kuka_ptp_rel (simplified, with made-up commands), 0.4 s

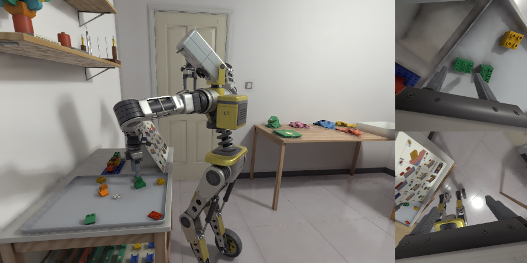R joints 148 46 -112 104 -47 103 -125, 345 -205 466, 0 0 -100, 0 -100 0, 110. L joints 80 83 -113 123 -110 64 -69, 296 353 56, 0 1 -100, -92 39 0, 63. Torso joints 422. Base. Camera -447 936 503, 52 -82 -25, -84 -54 1

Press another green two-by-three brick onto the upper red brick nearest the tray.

R: PTP_REL {A1 0.03, A2 -0.05, A3 0.03, A4 -0.16, A5 0.04, A6 0.11, A7 -0.06}
L: PTP_REL {A1 3.84, A2 -1.65, A3 -7.61, A4 -0.97, A5 -1.88, A6 -3.46, A7 1.60}
L: GRIP(56.0)
SET_torso({t1 -0.8})
